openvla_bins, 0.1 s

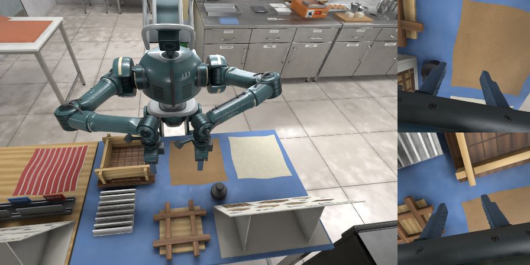R -177 125 872, -5 69 72, -7 -72 69, 60. L 3 116 891, -4 69 73, -7 -73 68, 60. Base. Camera 862, 4 -69 -72

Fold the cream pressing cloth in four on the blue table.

128 128 128 128 128 128 138 128 128 128 128 128 128 138 125 139 128
